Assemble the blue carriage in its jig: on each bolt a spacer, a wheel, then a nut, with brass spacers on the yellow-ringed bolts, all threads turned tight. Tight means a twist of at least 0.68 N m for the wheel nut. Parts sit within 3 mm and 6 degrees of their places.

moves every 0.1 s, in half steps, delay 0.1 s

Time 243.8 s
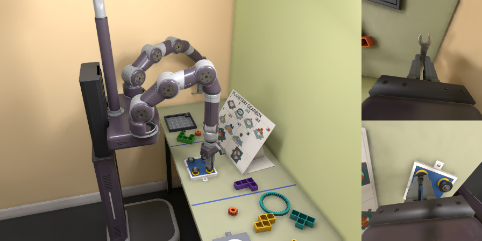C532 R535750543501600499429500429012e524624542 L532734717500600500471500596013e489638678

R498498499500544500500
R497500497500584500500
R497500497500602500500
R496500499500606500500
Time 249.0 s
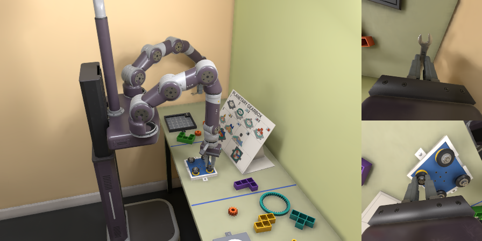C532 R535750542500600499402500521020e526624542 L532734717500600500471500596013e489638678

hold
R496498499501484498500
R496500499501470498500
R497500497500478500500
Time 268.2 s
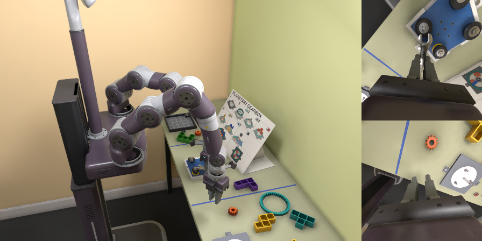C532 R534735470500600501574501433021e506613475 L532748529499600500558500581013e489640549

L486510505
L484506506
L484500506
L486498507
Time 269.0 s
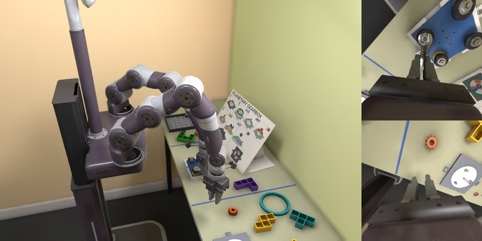C532 R534735470500600501574501433021e507613475 L528751530500600500560500580013e488639549

L490496491499530502500
L488496491499532502500
L488496493500530500500
L489496493500524500500
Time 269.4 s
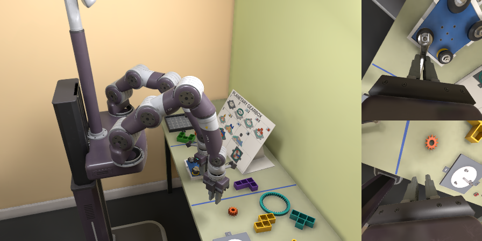C532 R534735470500600501574501433021e506613475 L526751528500600500575500566013e487639548

L491496495499518502500
L494496498499512502500
hold
hold
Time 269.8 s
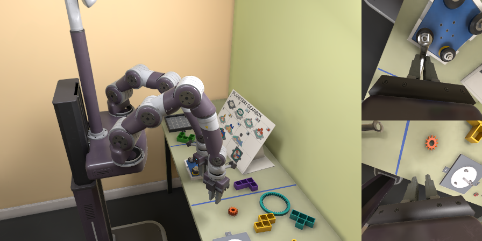C532 R534735470500600501574501433021e506613475 L526751528500600500579500561013e487638548

L498496501500500500500
L499496504500492500500
L499492504500492500500
L499488502
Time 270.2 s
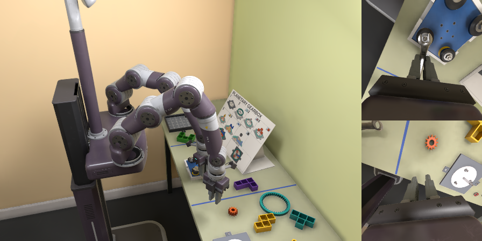C532 R534735470500600501574501433021e506613475 L526750528500600500577500564013e487638548

L499482502500500500500
L504476501500502500500
L519476499500512500500
L536482497500524500500
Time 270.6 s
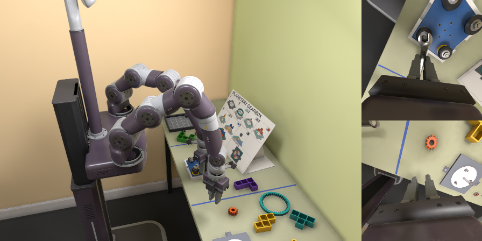C532 R533735470500600501574500433021e506613475 L528746528500600500579500561013e487636548

L553490496500536500500
L562498494500542500500
L553504496498536499500
L538508498499526498500
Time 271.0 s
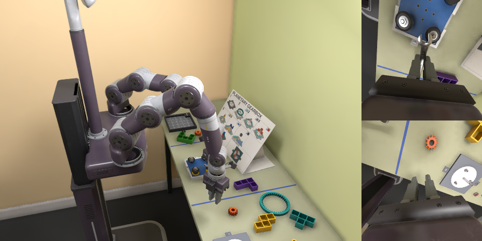C532 R534735470500600501574500433021e506613475 L540745526499600500593501537013e491644549

L519508499499514498500
L504506499
hold
L498500501500500500500
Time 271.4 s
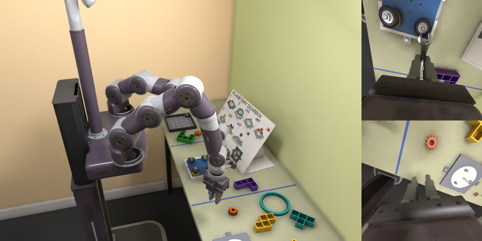C532 R534735470500600501574500433021e506613475 L543747526500600500595500531013e493647549

hold
hold
L498504501500496500500
L497510503500492500500
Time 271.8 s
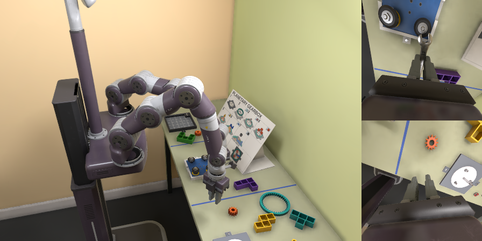C532 R534735470500600501574501433021e506613475 L543748526500600500595500532013e493648549

L496512507501492498500
L493510511501494498500
L488506513
L488500515
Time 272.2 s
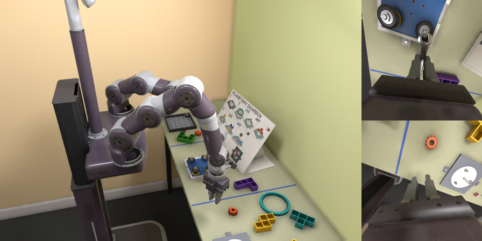C532 R534735470500600501574501433021e506613475 L542750528500600500593500536013e493648550

L488498513
L492498508500502500500
L491496504500510500500
L488496499499520502500
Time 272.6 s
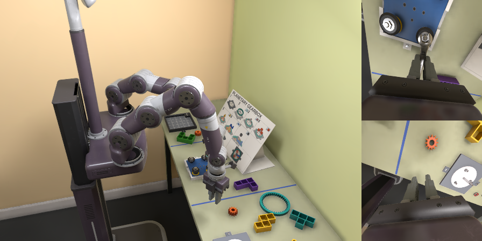C532 R534735470500600501574501433021e506613475 L540750530500600500594500533013e492646550

L486498496499526502500
L484498498500530500500
L484498498500534500500
L484498500499532502500
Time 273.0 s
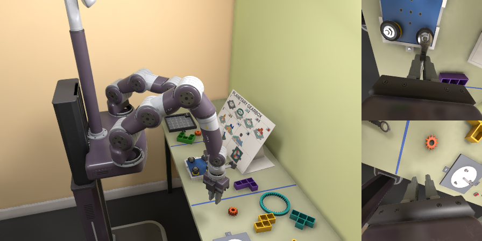C532 R534735470500600501574501433021e506613475 L537750529500600500599500515013e491645550

L485498500499526502500
L487498501499520502500
hold
L493498502499508502500
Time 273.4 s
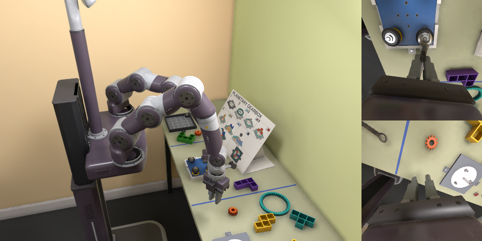C532 R534735470500600501574501433021e506613475 L536750528500600500600500504013e491644549

hold
hold
L499498502500496500500
L503496503500488500500
L503490503500490500500
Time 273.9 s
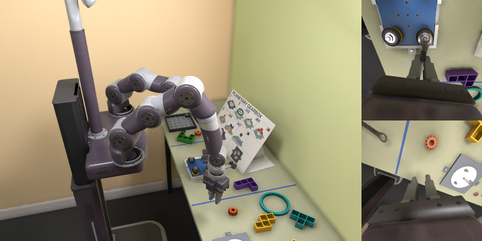C532 R533735470500600501574500433021e506613475 L536750529500600500600500507013e491644549

L499484502
L499482502500498500500
L498482501
L498478501
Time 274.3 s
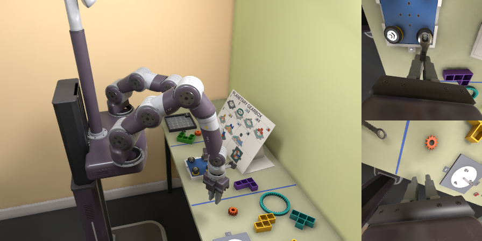C532 R534735470500600501574501433021e506613475 L537747529500600500600500509013e491642550

L498472501
L498462508500498500500
L495454517500494500500
L492454537500486500500
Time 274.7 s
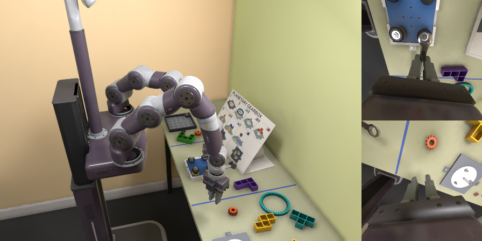C532 R534735470500600501574501433021e506613475 L537740530500600500599500511013e489636552

L486462558500478500500
L482476582500472500500
L480488598500466500500
L480496606502460501500
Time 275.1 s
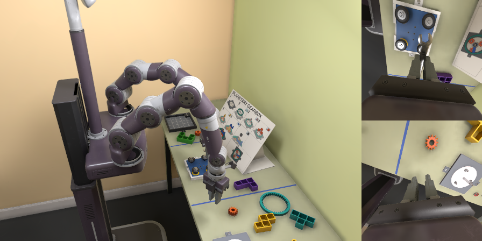C532 R534735470500600501574501433021e507613475 L534734547500600499595500532013e487627561

L479498608502458501500
L477498608502458501500
L477498608502456501500
L479498608500454500500
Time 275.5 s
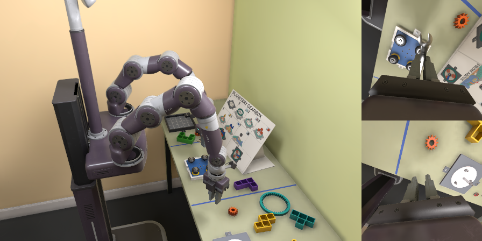C532 R534735470500600501574501433021e507613475 L530734570500600500580500560013e486622575

L479500608500454500500
L479500608502454501500
L477500608502454501500
L479498608502454501500
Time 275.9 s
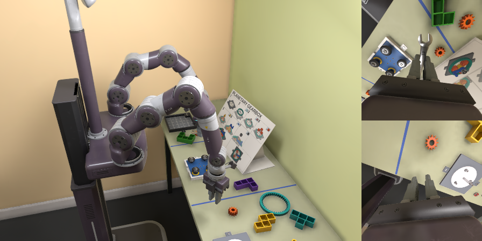C532 R534735470500600501574501433021e507613475 L526734594500600499555500584013e484621589

L479498608502452501500
L479500608502452501500
L479500608502454501500
L481498609502454501500
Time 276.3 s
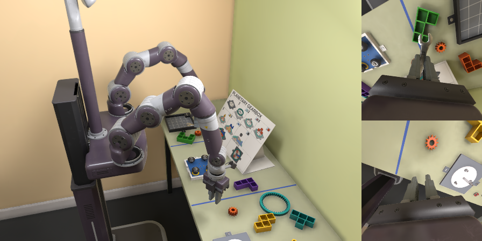C532 R534735470500600501574500433021e506613475 L521734617500600500522500597013e481622602

L480498606502454501500
L481500609502456501500
L480500606502458501500
L482498597502462499500
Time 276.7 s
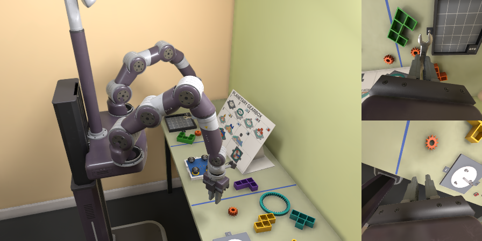C532 R534735470500600501574500433021e506613475 L517734640499600499489501599013e478625616

L485500581502468499500
L488500559502478501500
L492498537500486500500
L497498518
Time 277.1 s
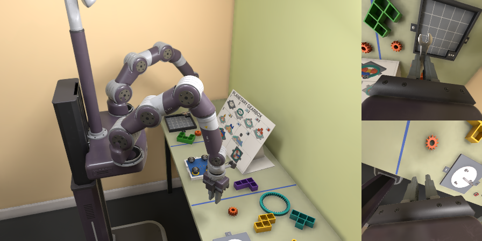C532 R533735471500600501574500433021e506613475 L515734654500600499472500596013e476628623

hold
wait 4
L499498498
hold
hold
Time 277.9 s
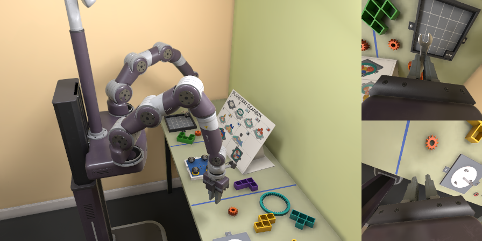C532 R534735471500600501574500433021e507613475 L515734654500600500471500596013e476629623

L499496498
hold
hold
B503507500
B507518500
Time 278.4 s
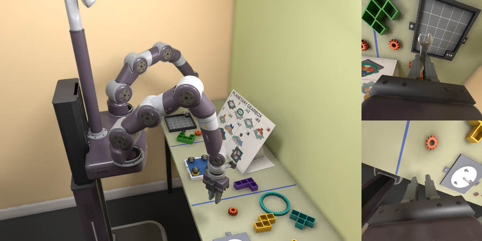C532 R534735471500600501574501433021e507613476 L515734654500600500471500596013e476628624

B513530500
B517541500
B521550500
B523555499
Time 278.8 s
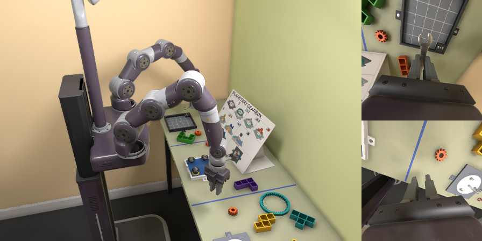C532 R537735489500600501574500433021e510613495 L519734673500600500471500596013e479629642

B523556499
B523555500
L497496497 B521551500
B518544500
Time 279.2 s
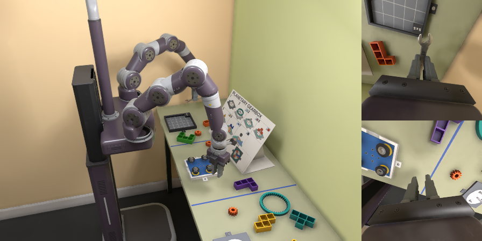C532 R541735515500600501574500433021e514613520 L523734699500600499472501596013e484628667

B514535500
B510524500
B505511500
hold
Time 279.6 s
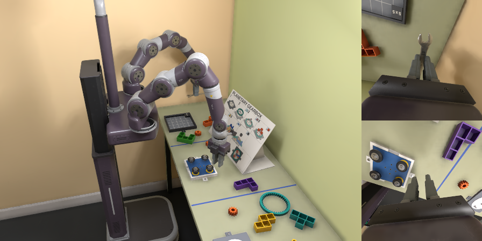C532 R543734528500600500574500433021e516613531 L525735711500600499471501596013e486628679

hold
hold
hold
hold
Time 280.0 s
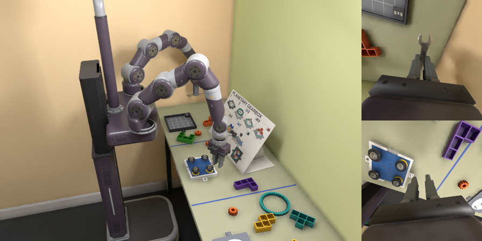C532 R543735526500600501574500433021e516613531 L525734710500600500471500596013e486629679

hold
hold
hold
L505498505
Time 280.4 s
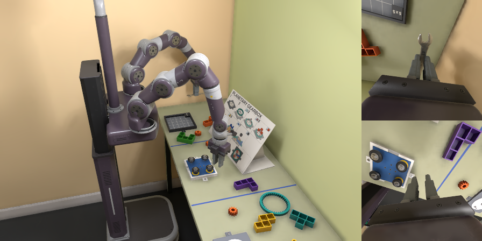C532 R543735526500600501574500433021e516613531 L525734710500600500471500596013e486629679

L513500514
L521506522
L524516525
L521530522502498499500
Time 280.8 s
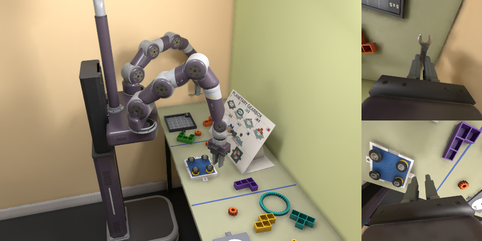C532 R543735526500600501574500433021e516613531 L529736714500600499472501596013e488634681

L516542517
L508552508
L499556502
L498548499
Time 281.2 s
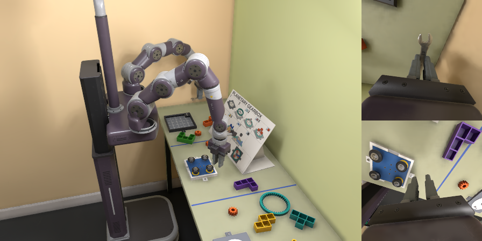C532 R543735526500600501574500433021e516613531 L532747717500600500471500596013e491644684

L498536499
L498520499
L497510497
hold
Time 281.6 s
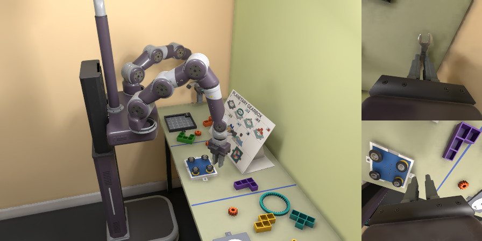C532 R543735526500600501574500433021e516613531 L532753717500600500471500596013e492649684

L498500499
hold
hold
R498498499500500500540 L498502499
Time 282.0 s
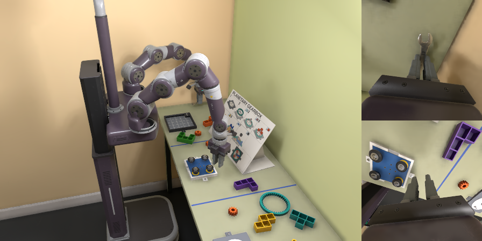C532 R543735526500600501574500433021e516613531 L532754717500600500471500596013e492649684

R498498499500500500540 L499510498
R498498499500500500540 L498520499
R498500499500500500520 L500524500
L498522499
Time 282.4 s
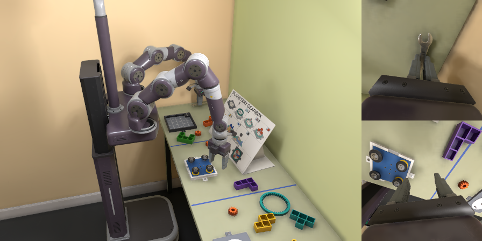C532 R543735527500600501574500432080e516613531 L532758717500600500471500596013e492653685

L498516499
L498510499
L498504499500500500513
hold
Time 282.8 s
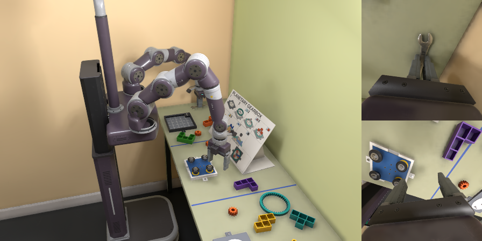C532 R543735527500600501574500433080e516613531 L532761717500600500471500596016e492655685

hold
hold
hold
L499490498
L498478499
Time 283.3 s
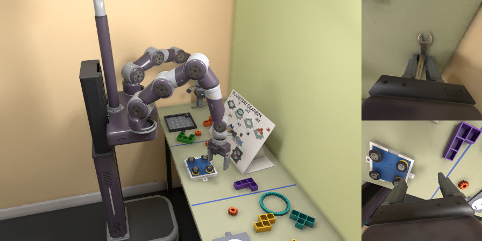C532 R543735527500600501574500433080e516613531 L532760717500600500471500596026e492655685

L498458499
L498442499500500500540
L498430499500500500540
L498426499500500500540
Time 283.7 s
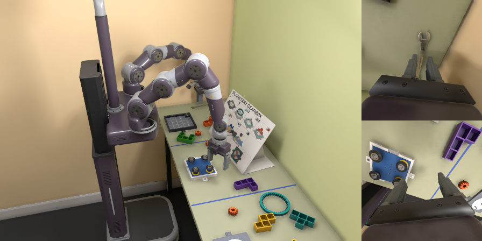C532 R543735527500600501574500432080e516613531 L532749717500600501471500596057e491645684

L498430499498500501523
L500438500
L498454499500500500500
L499470498
